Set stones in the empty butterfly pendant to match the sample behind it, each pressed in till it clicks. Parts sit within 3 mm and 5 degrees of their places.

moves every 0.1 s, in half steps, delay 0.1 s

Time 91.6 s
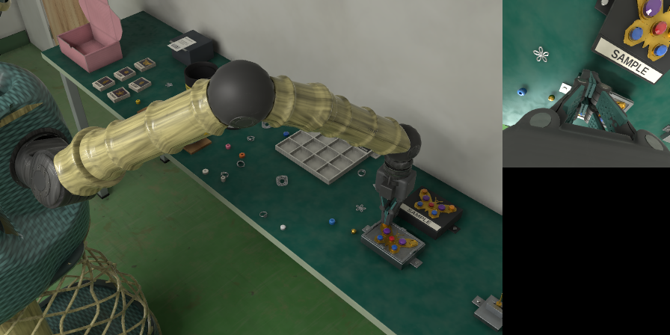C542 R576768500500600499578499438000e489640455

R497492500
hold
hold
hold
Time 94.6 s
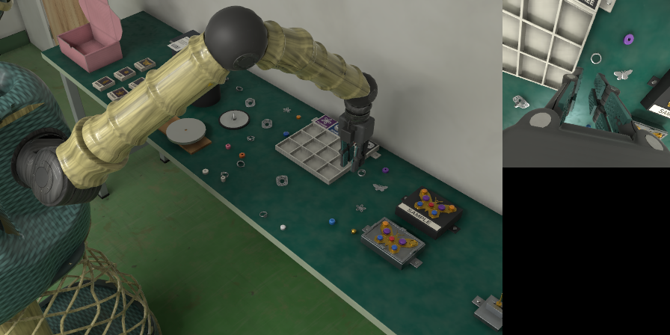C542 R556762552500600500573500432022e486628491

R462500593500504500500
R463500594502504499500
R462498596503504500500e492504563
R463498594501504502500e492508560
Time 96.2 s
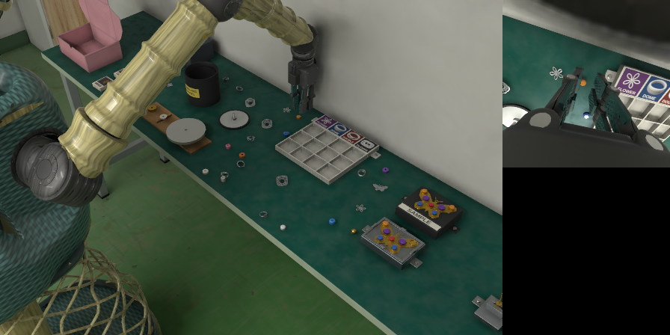C542 R529769624500600500566500424022e475637546

Re511508494
R500502497
hold
hold
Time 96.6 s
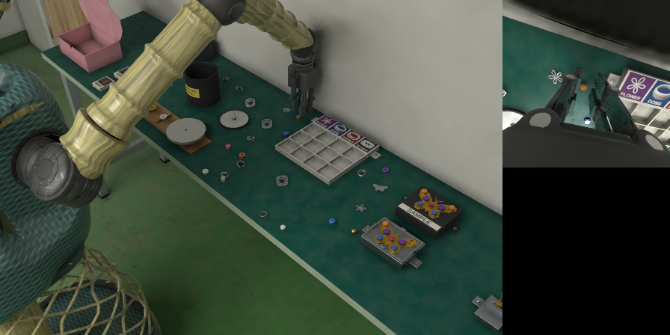C542 R529770624500600500566500425022e477638545

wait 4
R500500500
hold
hold
R500502500
R501506502
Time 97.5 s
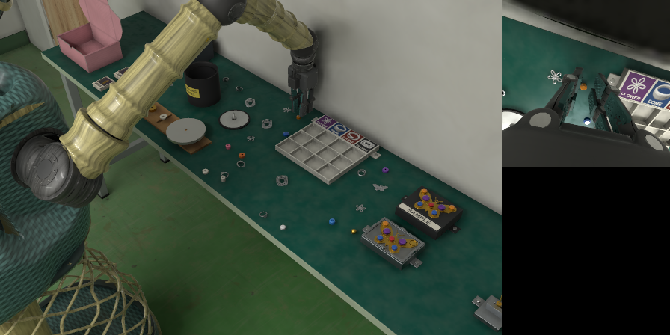C542 R530771623500600500566500425022e477638545

R503508503
R503510503
R500510503
R498510501
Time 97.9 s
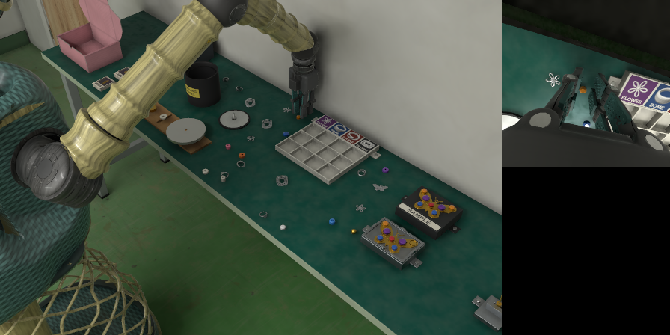C542 R530773624500600500566500425022e477640546

R500510500
R500510500
R500510500
R500510500
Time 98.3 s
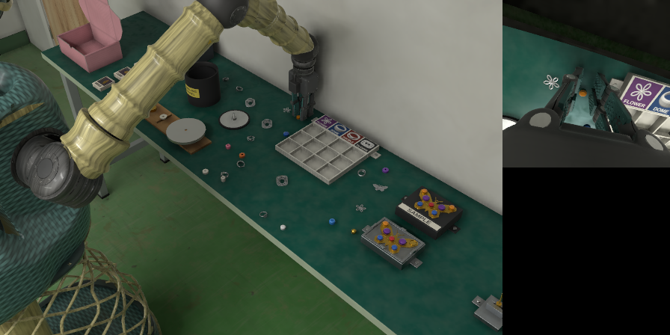C542 R530775624500600500566500425022e478641547

R498510501
R500500500
hold
hold
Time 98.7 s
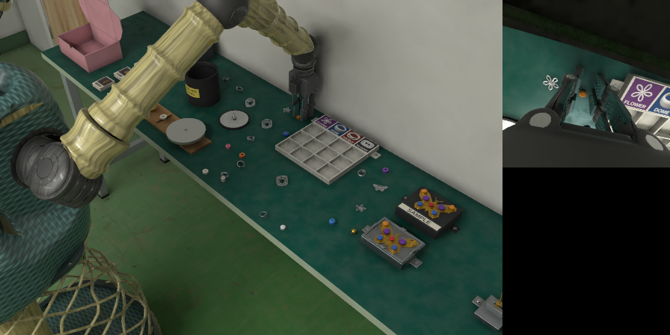C542 R530775624500600500566500425022e478641547

hold
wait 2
R497496500
hold
R500496500
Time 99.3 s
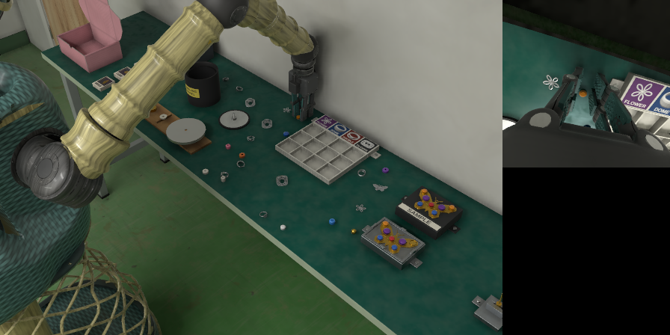C542 R530775624500600500566500425022e478641547

R500498500500500500478
hold
hold
hold
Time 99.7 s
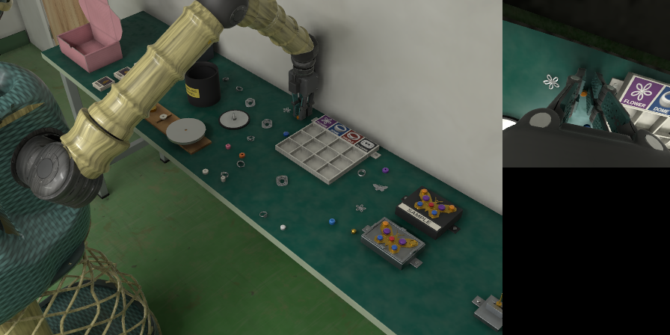C542 R530775624500600500566500425012e478641547

hold
hold
R500486500
R500470500
R501448492
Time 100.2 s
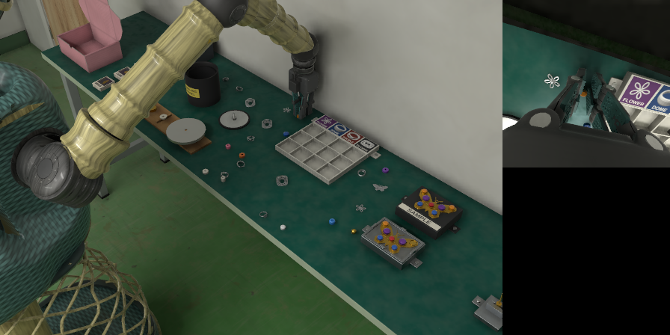C542 R530772624500600500566500425012e477639546

R505432481500502500500
R512436457
R518452436498502501500
R525472420
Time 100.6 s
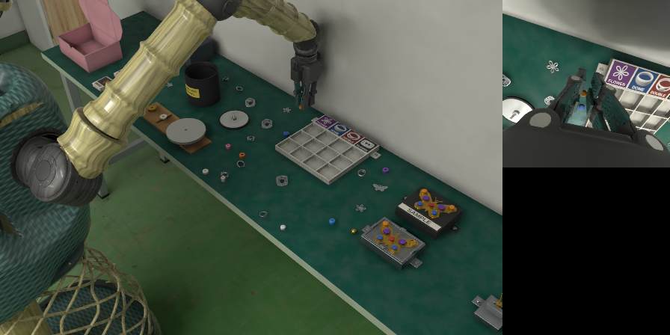C542 R533759615500600500565500424012e475630536

R529488409498504501500
R530498406e517484429
R530500406500502500500
R530500406500504500500
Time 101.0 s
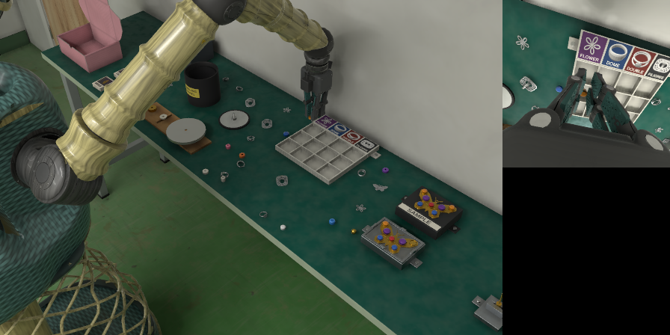C542 R540758592500600501563501422012e478626521

R528500408
R527500406497502500500
R527500406498504501500
R530500406500504500500e510496430
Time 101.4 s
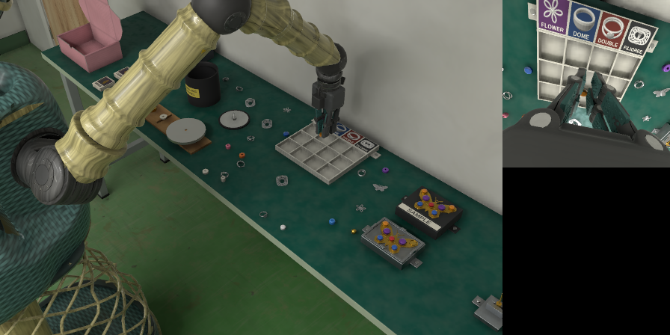C542 R546758571499600501560501420012e480624506

R530500406e509498431
R528500405499502498500e505498437
R528498408497504500500e504498438
R528500408e505502439
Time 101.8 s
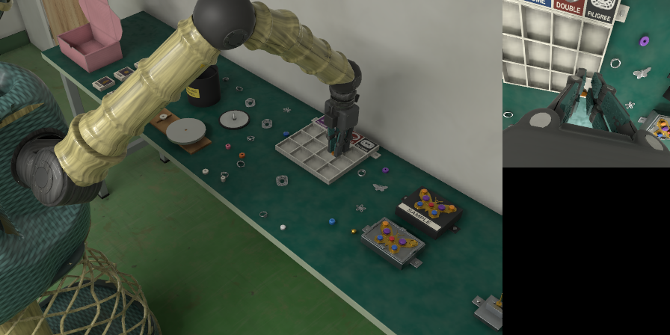C542 R551758553500600500559500419012e482624491

R530500406500504500500
R532500410
R536500411
R542500412497504500500
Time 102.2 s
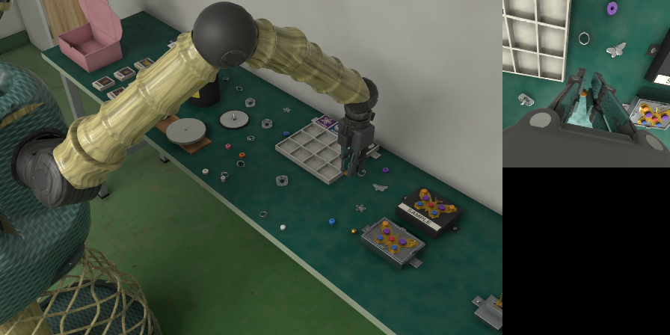C542 R559759532500600501558501418012e483625477

R545500412
R550500416499502498500e510522448
R553500419500504500500e514528447
R554498420e513528456
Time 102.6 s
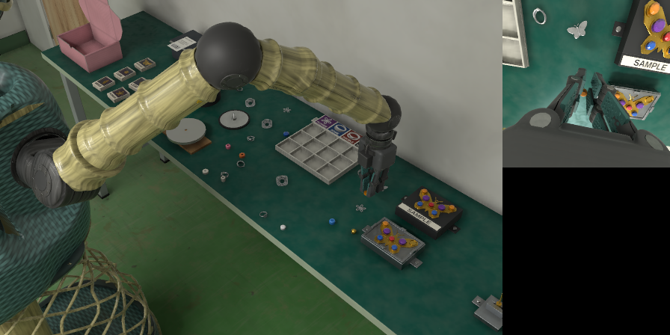C542 R570759513499600501555501417012e485630465

R557500421499502498500e513528461
R555500422499504498500e515530465
R555500425e515532467
R551502430499502498500e514532470
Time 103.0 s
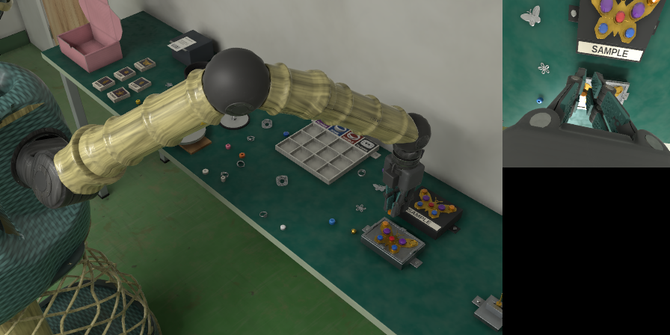C542 R583759493499600501553501415012e488637456

R543506439499502498500
R532510454
R520514468
R510514484
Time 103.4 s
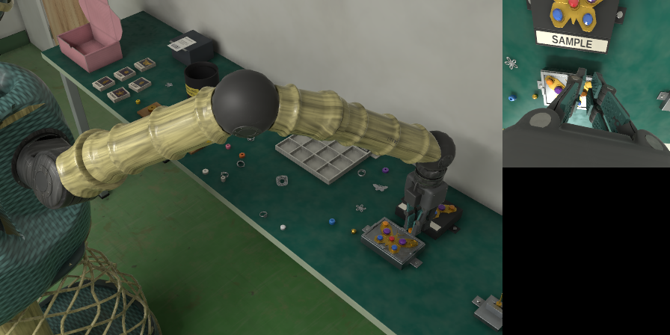C542 R590762484499600500553501415012e490643452

R500510497
hold
R492494506
hold
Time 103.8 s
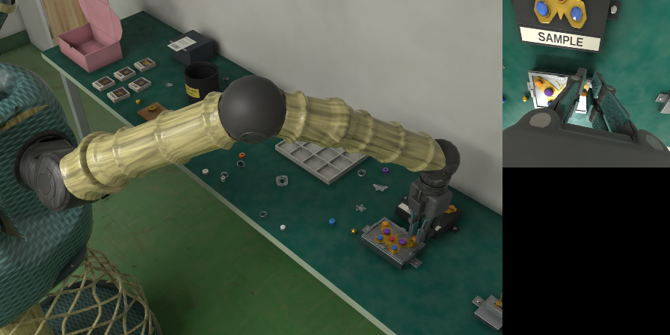C542 R591764483500600500553500415012e490642453

hold
hold
hold
hold
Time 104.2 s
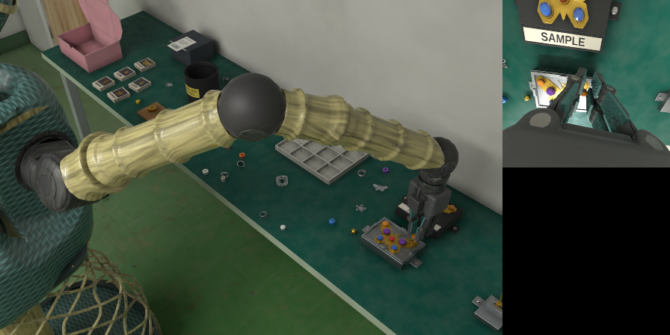C542 R590763483500600500553500415012e489641453

hold
hold
hold
R502506499
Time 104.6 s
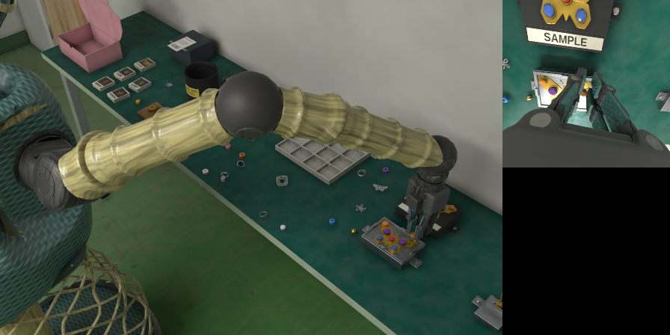C542 R590763484500600500553500415012e490642453

R503510497
hold
hold
hold
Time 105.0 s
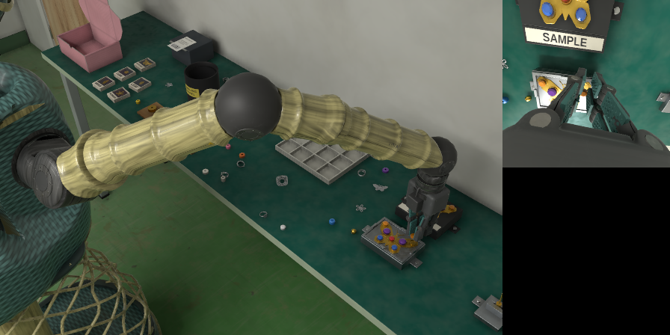C542 R590764483500600500553500415012e491644452

hold
hold
hold
hold
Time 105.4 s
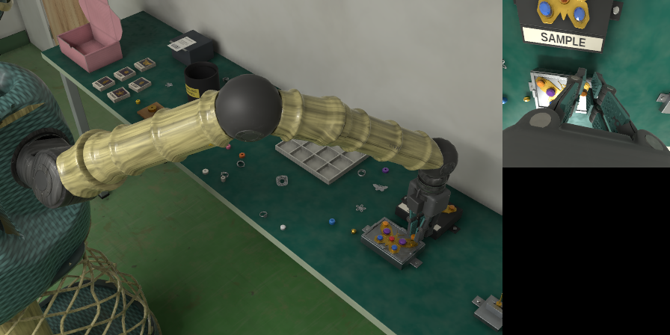C542 R591765483500600500553500415012e492645452

hold
hold
hold
hold
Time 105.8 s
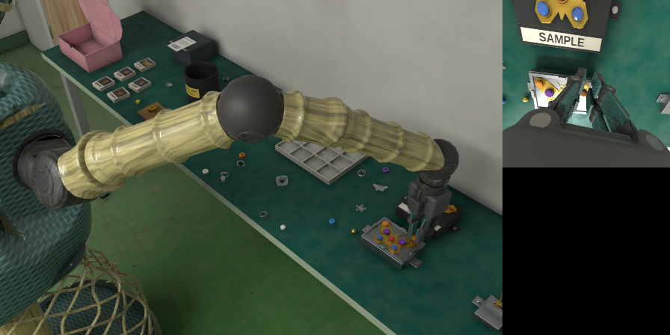C542 R591765483500600500553500415012e491644452

hold
R494494505
R492492506
R492490506
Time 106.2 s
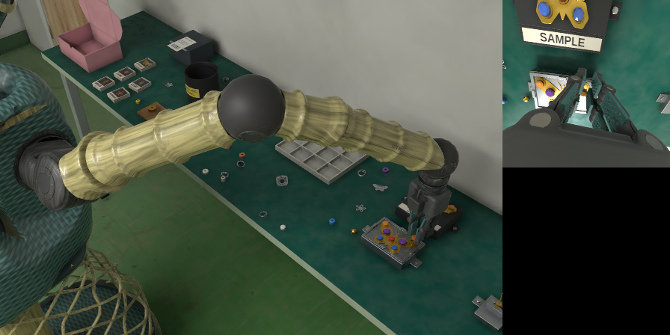C542 R591764483500600500553500415012e490642453

R493492503
R494496502
hold
hold
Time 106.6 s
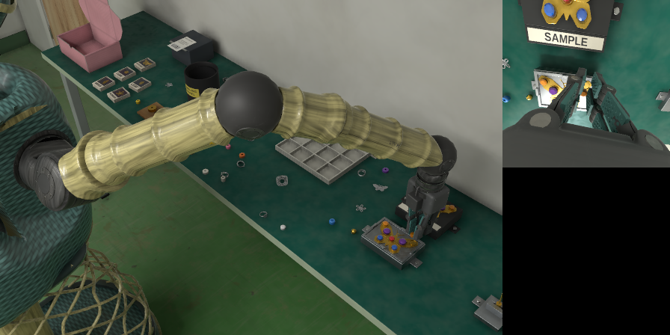C542 R590763484500600500553500415012e490641453

R500504500
R502516496
R503526495
R503526495
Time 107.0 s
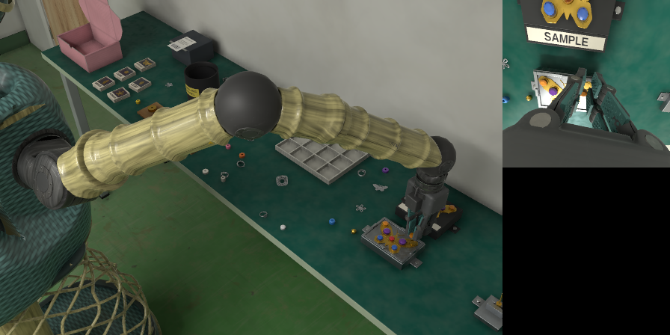C542 R590766483500600500553500415012e491644453

R503518497
R500514497
R499512498
R500514500
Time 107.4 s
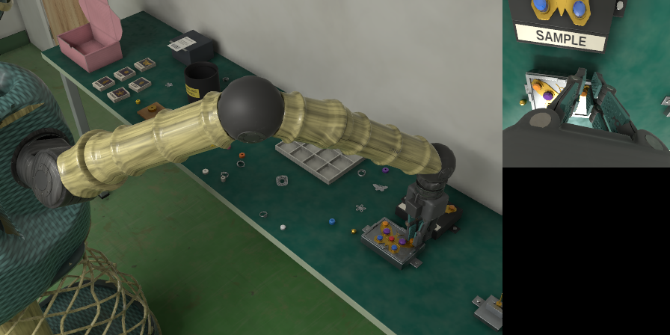C542 R590768483500600500553500415012e493646453

R498518501
R498524501
R498530501e508518491
hold
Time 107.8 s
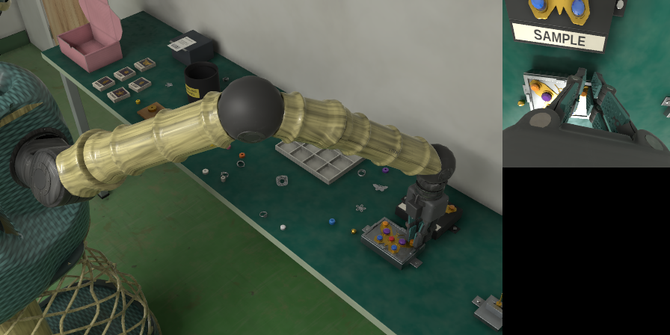C542 R590769483500600499553499415012e494648453

R497532500
hold
hold
R498518501503502500510
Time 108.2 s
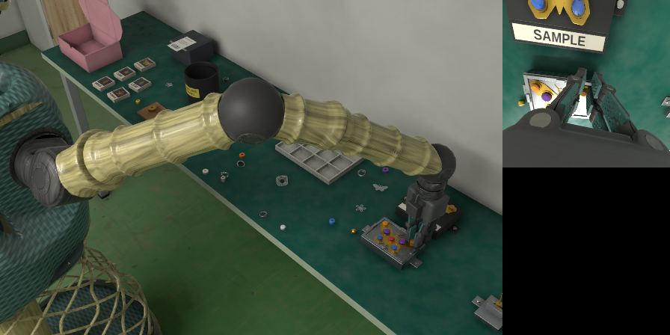C542 R590769483499600499553499415012e494648453

R498506501503502500505
R498502501
hold
hold
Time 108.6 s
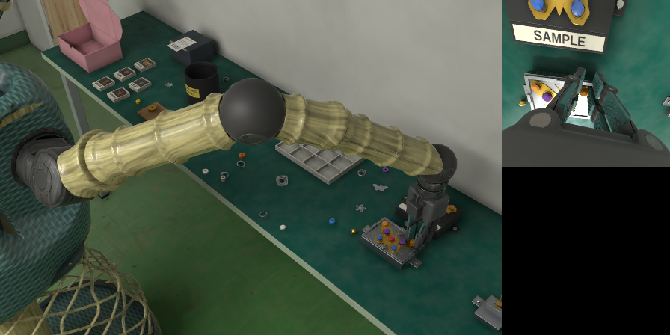C542 R590769483499600500552500415017e493647452

hold
hold
hold
R498492501
R496476501
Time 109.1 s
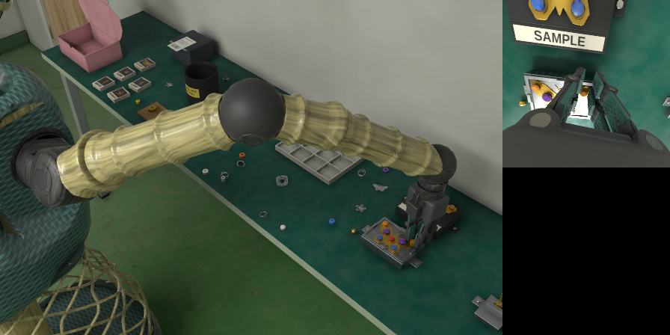C542 R590769483499600500552500415017e493647452

R491450502
R484430505499500498540
R469418510499500498540e464454491
R459416513500500500540
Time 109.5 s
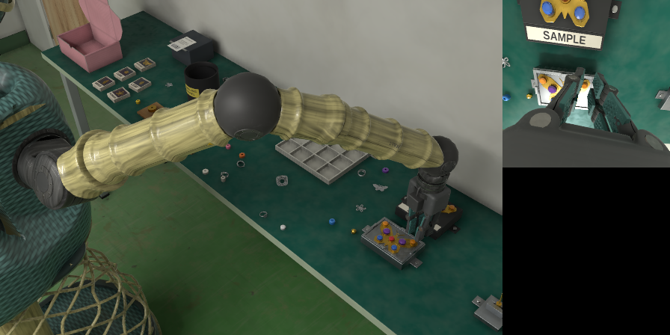C542 R588756483500600500552500415038e486637451

R454424514500500500540e466456499
R457436517499500498540e470454524
R463452515497500500540e481464536
R470464511498498501519e491480533
